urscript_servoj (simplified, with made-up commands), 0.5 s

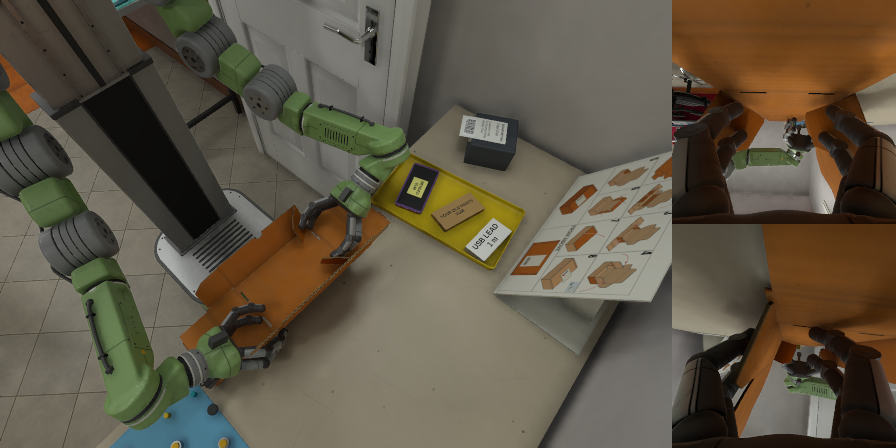R joints 14 30 15 46 99 -119 -152, 623 -117 835, 11 85 -52, -99 4 -14, 55, tips 18 -36 147, 18 36 146, -18 36 147, -18 -37 147. L joints 13 17 38 37 103 -131 -140, 568 104 841, -5 -83 -56, 100 -6 0, 92, tips 18 54 147, 18 -54 147, -18 -53 147, -18 52 147. Torso joints 653. Base. Camera 872 -139 1578, -36 34 -87, 74 68 -4
right: servoj([0.2517, 0.5176, 0.2571, 0.8078, 1.7268, -2.0757, -2.6600])
right: rq_move(143)
right: set_thumb([0.018, -0.036, 0.147])
right: set_index([0.018, 0.036, 0.146])
right: set_middle([-0.018, 0.036, 0.147])
right: set_ring([-0.018, -0.037, 0.147])
left: servoj([0.2249, 0.2953, 0.6585, 0.6397, 1.8029, -2.2935, -2.4489])
left: rq_move(70)
left: set_thumb([0.018, 0.054, 0.147])
left: set_index([0.018, -0.054, 0.147])
left: set_middle([-0.018, -0.053, 0.147])
left: set_ring([-0.018, 0.052, 0.147])
set_torso([0.653])
set_base([0.000, 0.000, 0.0000])

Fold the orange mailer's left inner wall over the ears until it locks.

right: servoj([0.2515, 0.5050, 0.2424, 0.8155, 1.7090, -2.0550, -2.7054])
right: rq_move(117)
right: set_thumb([0.018, -0.037, 0.147])
right: set_index([0.018, 0.049, 0.148])
right: set_ring([-0.018, -0.031, 0.147])
left: servoj([0.3889, 0.3202, 0.6504, 0.6073, 1.8631, -2.3645, -2.4874])
left: set_middle([-0.018, -0.054, 0.146])
left: set_ring([-0.018, 0.053, 0.147])
set_torso([0.652])
set_base([0.000, 0.000, 0.0001])
